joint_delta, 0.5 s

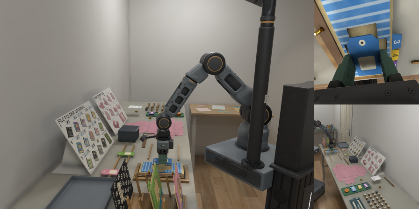R joints -59 37 110 0 33 7, 283 366 65, 0 0 -100, 78 -62 0, 49. Torso joints 576. Base. Camera -596 1010 581, 80 -55 -22, -57 -82 1

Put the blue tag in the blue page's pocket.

R501549484500468499492 B500500500
